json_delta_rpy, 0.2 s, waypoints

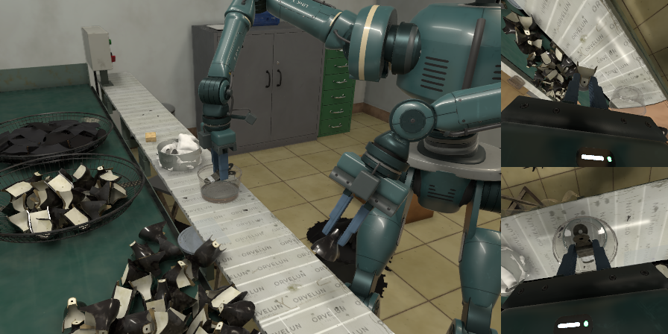R 263 -508 815, -3 3 -100, 58 82 1, 30. L 512 -141 896, 32 -36 -88, 14 93 -33, 19. Camera 1084 -10 1278, -81 -41 -42, -45 89 1

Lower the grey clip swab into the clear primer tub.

{"right": {"position": {"x": 0.0, "y": 0.0, "z": -20.0}, "rotation": {"roll": -0.1, "pitch": -0.1, "yaw": -0.1}, "grip": 0.00}, "left": {"position": {"x": 0.0, "y": 0.2, "z": 0.1}, "grip": 0.00}}
